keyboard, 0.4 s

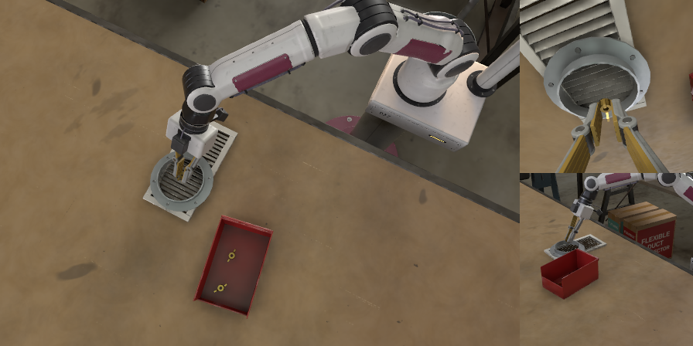R -185 907 241, -28 88 -38, 82 1 -58, 15. Camera 985, 1 97 26, 100 -1 0

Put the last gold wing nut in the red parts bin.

> d47 r46 s49 k2 q7 j1 x15
